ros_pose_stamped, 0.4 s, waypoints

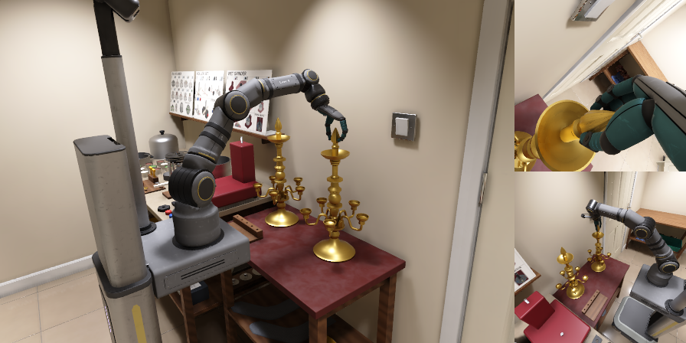R 576 -36 440, 0 0 -100, 21 -98 0, 26, tips 12 20 104, 20 58 105, 5 58 105. Base. Camera -271 -860 704, 51 80 -31, 83 -55 -6
pose: {position: {x: 0.5756, y: -0.0360, z: 0.4396}, orientation: {x: 0.994, y: 0.105, z: 0.001, w: 0.001}}
gripper: {position: 0.0261}
thumb: {thumb_x: 0.0123, thumb_y: 0.0196, thumb_z: 0.1044}
index: {index_x: 0.0201, index_y: 0.0584, index_z: 0.1048}
middle: {middle_x: 0.0047, middle_y: 0.0581, middle_z: 0.1048}
base: {forward: 0.0000, left: 0.0000, turn_left: 0.000}

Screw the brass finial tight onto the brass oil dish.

pose: {position: {x: 0.5753, y: -0.0367, z: 0.4403}, orientation: {x: 0.895, y: 0.446, z: -0.001, w: 0.001}}
gripper: {position: 0.0328}
thumb: {thumb_x: 0.0124, thumb_y: 0.0167, thumb_z: 0.1044}
index: {index_x: 0.0201, index_y: 0.0614, index_z: 0.1047}
middle: {middle_x: 0.0047, middle_y: 0.0611, middle_z: 0.1048}
